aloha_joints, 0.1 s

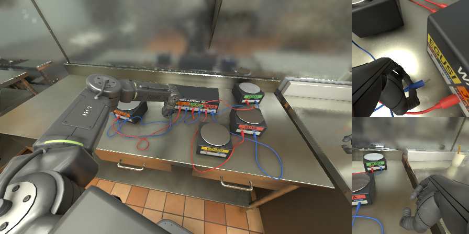R joints 117 80 -121 103 85 -36 57, 560 -359 209, 20 51 -84, 94 -34 2, 10, tips 14 24 91, 14 56 92, 5 37 62, -8 34 55, -18 33 50. L joints 90 38 -117 71 82 -65 158, 628 292 23, 42 -33 -85, 31 -83 47, 1, tips 15 -29 91, 16 -47 92, 5 -37 54, -9 -35 48, -18 -35 44. Torso joints 790. Base. Head 25 45. Camera 128 33 563, 64 30 -71, 42 -91 0
[1.569, 0.658, -2.037, 1.237, 1.425, -1.141, 2.752, 0.01, 0.015, -0.029, 0.091, 0.016, -0.047, 0.092, 0.005, -0.037, 0.054, -0.009, -0.035, 0.048, -0.018, -0.035, 0.044, 2.048, 1.393, -2.115, 1.803, 1.491, -0.630, 1.000, 0.12, 0.014, 0.024, 0.091, 0.014, 0.056, 0.092, 0.005, 0.037, 0.062, -0.008, 0.034, 0.055, -0.018, 0.033, 0.050, 0.790, 0.000, 0.000, 0.000, 0.435, 0.784]

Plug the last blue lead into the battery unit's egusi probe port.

[1.559, 0.635, -2.032, 1.186, 1.415, -1.124, 2.728, 0.00, 0.015, -0.033, 0.088, 0.016, -0.043, 0.089, 0.005, -0.037, 0.053, -0.009, -0.035, 0.048, -0.018, -0.034, 0.044, 2.048, 1.392, -2.115, 1.803, 1.491, -0.630, 1.000, 0.13, 0.014, 0.024, 0.091, 0.014, 0.056, 0.091, 0.005, 0.037, 0.062, -0.008, 0.034, 0.056, -0.018, 0.033, 0.050, 0.790, 0.000, 0.000, 0.000, 0.433, 0.784]
